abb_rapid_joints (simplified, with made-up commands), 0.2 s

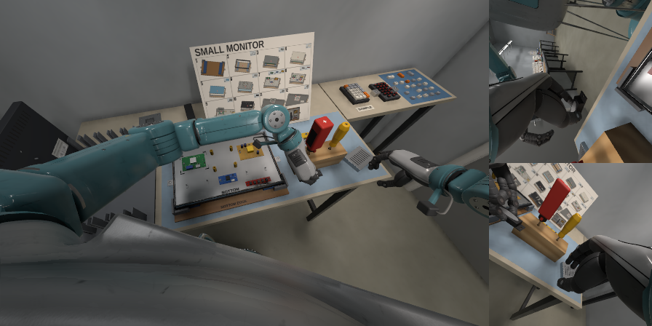R joints 32 76 -45 123 49 -38 29, 456 -292 125, 15 7 -99, 89 41 17, 34, tips 15 23 125, 21 72 125, 4 71 125. L joints 61 12 -71 83 93 -60 -106, 421 -111 98, 33 -52 -79, 85 53 1, 8, tips 16 -30 124, 16 -62 125, 6 -45 63. Torso joints 330. Base. Head 16 58. Camera 126 18 563, 51 14 -85, 27 -96 0
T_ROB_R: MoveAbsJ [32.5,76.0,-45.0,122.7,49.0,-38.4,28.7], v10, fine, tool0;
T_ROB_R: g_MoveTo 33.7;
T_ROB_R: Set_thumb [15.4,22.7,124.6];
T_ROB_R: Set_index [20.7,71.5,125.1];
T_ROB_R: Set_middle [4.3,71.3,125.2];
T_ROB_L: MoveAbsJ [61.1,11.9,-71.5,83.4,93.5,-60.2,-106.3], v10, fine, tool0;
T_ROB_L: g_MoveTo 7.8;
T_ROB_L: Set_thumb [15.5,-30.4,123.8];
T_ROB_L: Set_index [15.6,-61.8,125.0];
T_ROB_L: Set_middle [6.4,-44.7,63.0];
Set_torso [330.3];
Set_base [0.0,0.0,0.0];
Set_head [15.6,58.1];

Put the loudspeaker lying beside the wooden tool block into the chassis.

T_ROB_R: MoveAbsJ [32.5,76.1,-45.0,122.8,48.9,-38.6,28.8], v10, fine, tool0;
T_ROB_R: g_MoveTo 34.3;
T_ROB_R: Set_thumb [15.3,21.8,124.9];
T_ROB_R: Set_index [20.7,71.6,125.1];
T_ROB_R: Set_middle [4.0,71.5,125.0];
T_ROB_L: MoveAbsJ [60.5,22.6,-69.3,90.5,98.7,-63.3,-110.2], v400, fine, tool0;
T_ROB_L: g_MoveTo 0.0;
T_ROB_L: Set_thumb [16.3,-45.5,119.5];
T_ROB_L: Set_index [17.5,-48.0,120.6];
T_ROB_L: Set_middle [6.4,-44.4,63.2];
